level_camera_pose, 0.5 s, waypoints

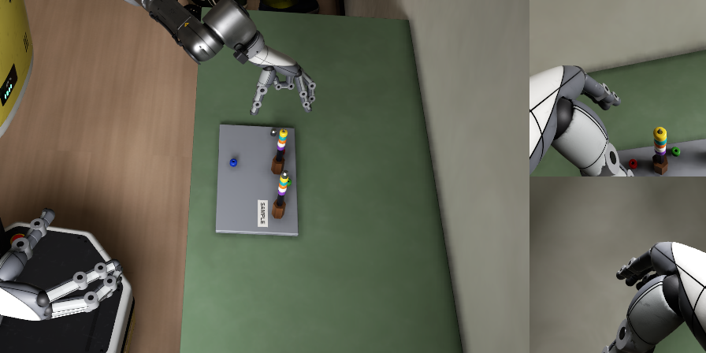R -166 886 533, 63 -7 77, 77 4 -63, 104, tips 9 -10 133, 25 112 135, 7 113 135, -11 113 131. L 147 1275 1128, 9 93 -36, -97 0 -24, 101, tips 9 8 134, 25 -107 136, 7 -111 135, -11 -44 71. Base. Camera 1444, 7 80 59, 100 -9 0
R459721383563493577577504437104t500500500i500500500m500500500r500500500 L537819532509593464403500476101t500500500i500500500m500500500r500500500 B500500500

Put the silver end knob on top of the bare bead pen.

R459722383563493577577504437104 L537824535504595469401500487065t504480500i501514499m500522500 B500499500
